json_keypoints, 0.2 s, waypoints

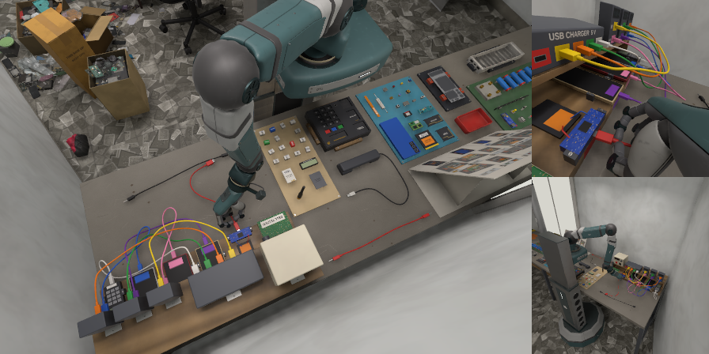R 311 -347 824, 44 7 -90, -2 -100 -8, 0, tips 18 38 106, 24 51 108, 6 43 66. Base. Camera 520 -355 1690, -33 18 -93, 40 92 3
{"arm": {"points": [258.7, -355.3, 931.5, 311.3, -337.3, 824.6, 310.9, -357.3, 822.9], "thumb": [18.2, 37.7, 105.5], "index": [23.6, 51.4, 108.0], "middle": [6.2, 43.5, 65.8]}, "base": [0.0, 0.0, 0.000]}

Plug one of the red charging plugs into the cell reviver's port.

{"arm": {"points": [259.4, -353.4, 932.4, 313.6, -334.7, 826.5, 312.9, -354.8, 824.5], "thumb": [18.5, 44.7, 102.5], "index": [20.1, 45.2, 103.9], "middle": [6.2, 44.5, 63.8]}, "base": [0.2, 0.0, 0.001]}
